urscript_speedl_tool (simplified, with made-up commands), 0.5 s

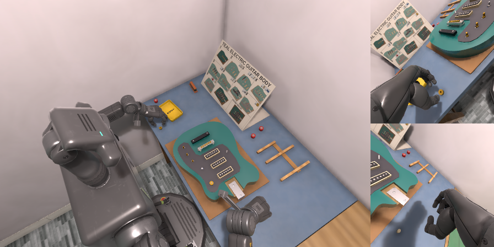R 178 931 190, 0 100 0, 81 0 58, 12, tips 18 28 106, 17 66 107, 7 44 74, -10 40 66, -21 39 60. L -234 1013 665, 0 100 0, -97 0 -26, 28, tips 15 -25 124, 24 -68 125, 7 -69 125, -10 -40 66, -22 -39 60. Base. Camera 1890, -7 84 54, 100 9 0

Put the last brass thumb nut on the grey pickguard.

right: speedl(in_tool([0.000, 0.001, 0.000, 0.00, 0.00, 0.00]), a=5)
right: rq_move(223)
right: set_thumb([0.000, 0.000, 0.000])
right: set_index([0.000, 0.000, 0.000])
right: set_middle([0.000, 0.000, 0.000])
right: set_ring([0.000, 0.000, 0.000])
right: set_little([0.000, 0.000, 0.000])
left: speedl(in_tool([-0.001, -0.002, 0.019, 0.00, 0.00, 0.00]), a=5)
left: rq_move(180)
left: set_thumb([0.000, 0.000, 0.000])
left: set_index([0.000, 0.000, 0.000])
left: set_middle([0.000, 0.000, 0.000])
left: set_ring([0.000, 0.000, 0.000])
left: set_little([0.000, 0.000, 0.000])
set_base([0.000, 0.000, 0.000])
